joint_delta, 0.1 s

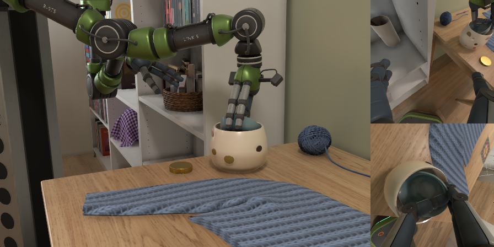R joints -8 56 45 5 -100 101, 750 -198 102, -2 -58 -82, -3 -81 58, 0, tips 0 20 128, 12 30 157, -12 31 157. L joints -38 -8 138 4 -70 115, 473 -1 149, 76 7 -65, 9 -100 0, 126, tips 0 87 139, 12 -85 140, -12 -85 140. Torso joints 501. Camera 1055 -1156 350, -41 88 -24, 91 41 -3

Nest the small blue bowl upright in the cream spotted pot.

R527487523586499490501t500510491i504484499m497483499 Lt500500500i500499500m500500500
